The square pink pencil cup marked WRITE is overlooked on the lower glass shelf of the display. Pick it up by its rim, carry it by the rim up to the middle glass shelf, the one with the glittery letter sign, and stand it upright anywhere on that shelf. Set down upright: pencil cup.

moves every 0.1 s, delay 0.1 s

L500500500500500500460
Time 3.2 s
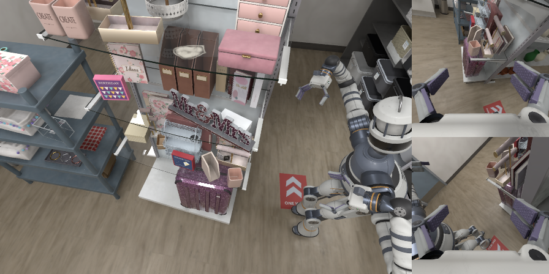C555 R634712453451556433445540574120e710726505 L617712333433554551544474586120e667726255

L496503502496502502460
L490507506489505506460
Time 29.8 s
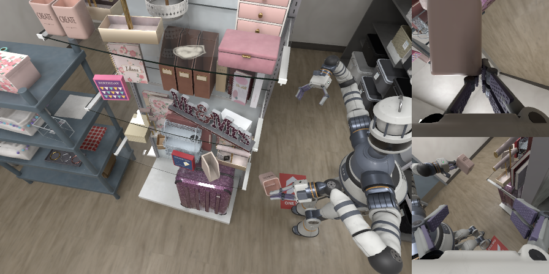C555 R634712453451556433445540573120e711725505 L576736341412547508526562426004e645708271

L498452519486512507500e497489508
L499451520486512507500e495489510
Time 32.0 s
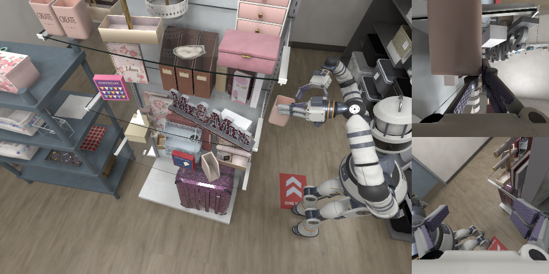C555 R634712453451556433445540573120e711725505 L575662395413533535462499407004e640680320

L498500501
L490500504
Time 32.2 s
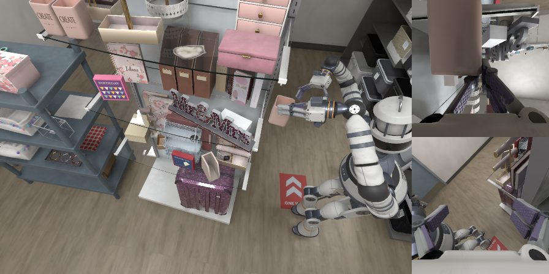C555 R634712453451556433445540573120e711725505 L574662395413533535462499407004e640680321

L481501507
L470503512
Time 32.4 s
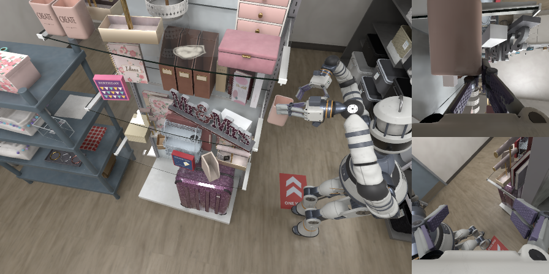C555 R634712453451556433445540574120e711725505 L571662397413534535462500407004e639680323

L464503515
L462503516
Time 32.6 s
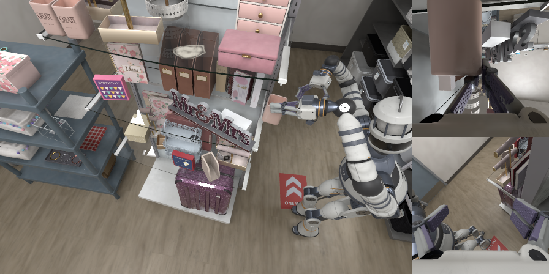C555 R634712453451556433445540574120e711725505 L564663400413534535462500407004e638682329

L464502515
L468502513
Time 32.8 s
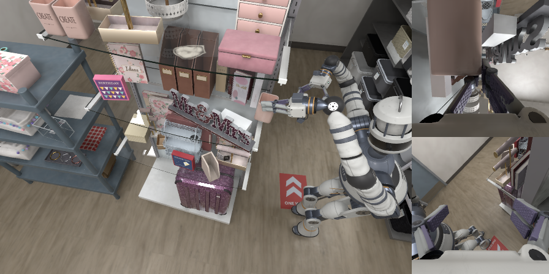C555 R634712453451556433445540574120e711725505 L556664403413534535462500407004e637684337

L473503511
L481506508
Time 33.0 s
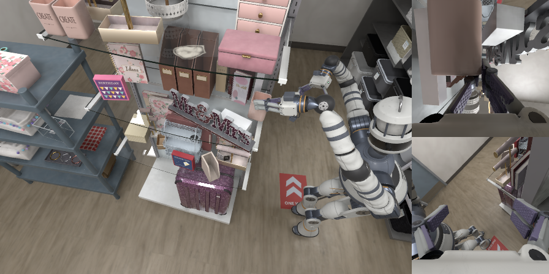C555 R634712453451556433445540574120e711725505 L551665405413534536462500408004e637687346

L488508505
L495506502
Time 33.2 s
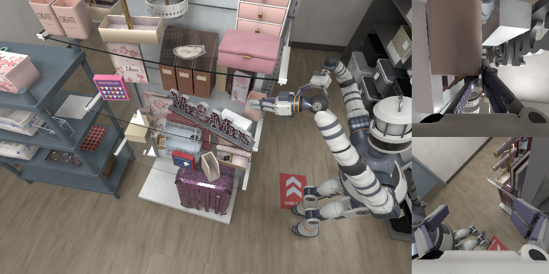C555 R634712453451556433445540574120e711725505 L548666406413533535462500407004e637688349

hold
hold
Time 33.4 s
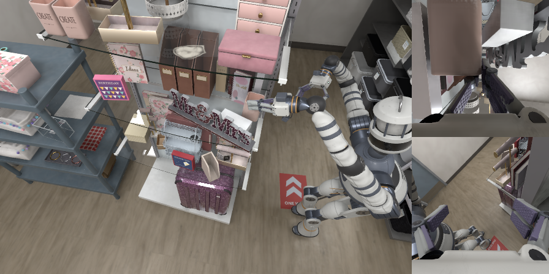C555 R634712453451556433445540573120e711725505 L548667406413533535462499407004e637689348

L500499499500500499500
hold
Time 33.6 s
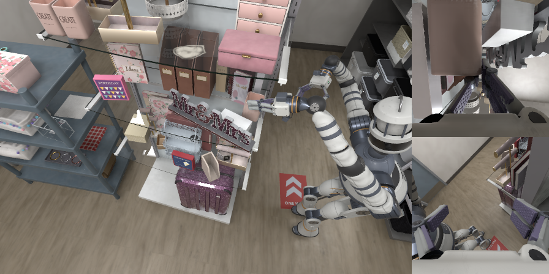C555 R634712453451556433445540573120e711725505 L548667406413534535462499407004e637689349

hold
hold
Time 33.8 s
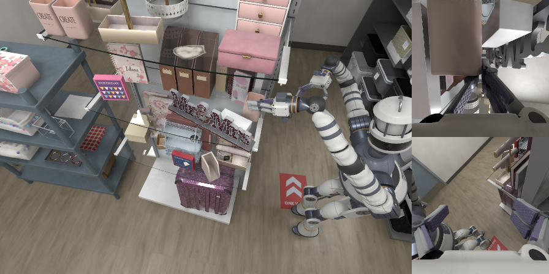C555 R634712453451556433445540573120e711725505 L547667406413534535462500407004e637689350

hold
L501500501501500500500
L501502501
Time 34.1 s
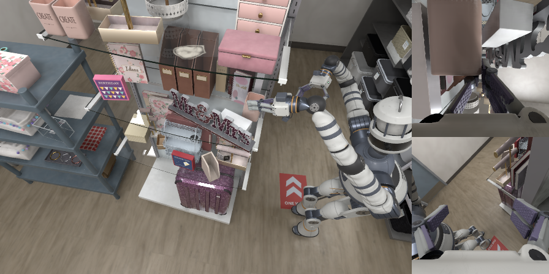C555 R634712453451556433445540573120e711725505 L547667406413534535462500407004e637689349

L500504500
L500505499
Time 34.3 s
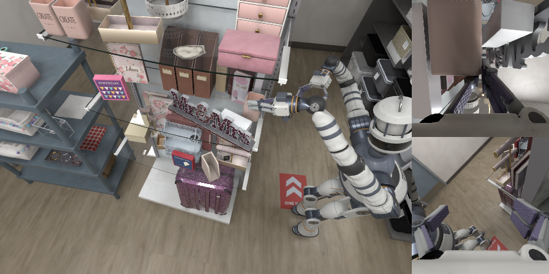C555 R634712453451556433445540573120e711725505 L548667407413534535463500407004e637689349

L500506499
L500506500
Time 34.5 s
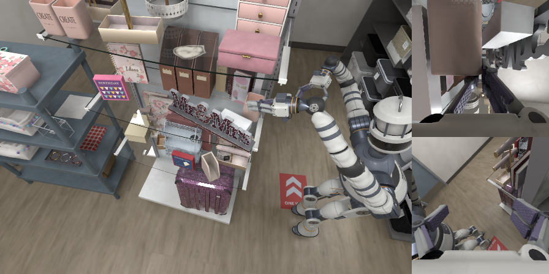C555 R634712453451556433445540573120e711725505 L548669406413534535463500407004e635689345

L500506500
L500500500
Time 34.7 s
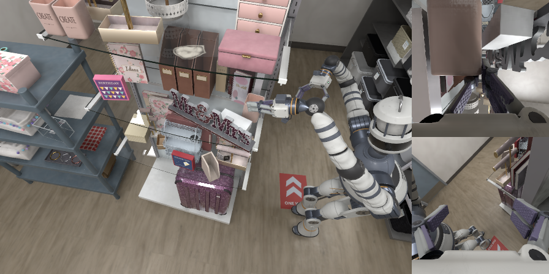C555 R634712453451556433445540573120e711725505 L548669406413533535463500407004e635689344

hold
hold
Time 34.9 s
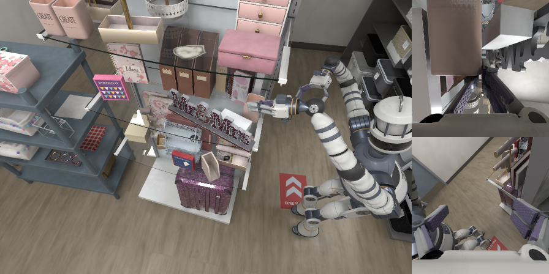C555 R634712453451556433445540573120e711725505 L547669406413534536462500407004e635689345

hold
hold
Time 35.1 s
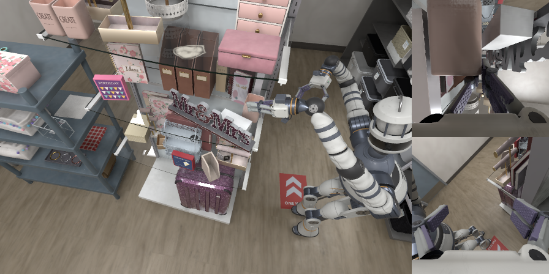C555 R634712453451556433445540573120e711725505 L547669406413534535462500407004e635689345

hold
L500500500500500500530
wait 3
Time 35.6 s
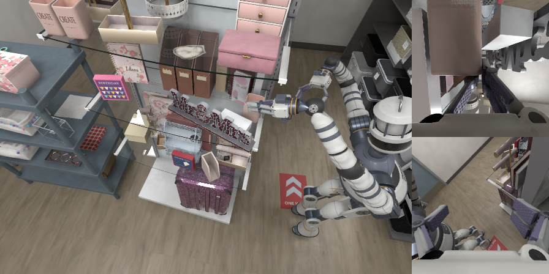C555 R634712453451556433445540573120e711725505 L547669406413534535463500407004e635689345

hold
hold
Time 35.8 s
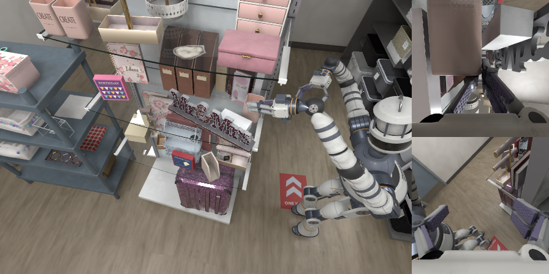C555 R634712453451556433445540573120e711725505 L547669406413534535463500407021e635689345

hold
hold
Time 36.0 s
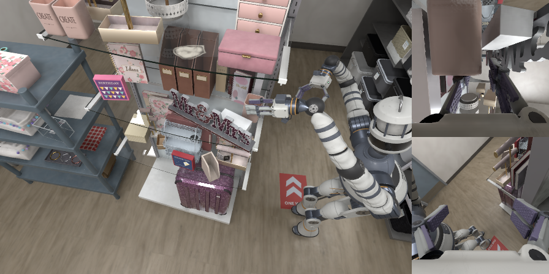C555 R634712453451556433445540573120e711725505 L547669406413534535463500407036e635689345

L501499500
L506493498
L512486496
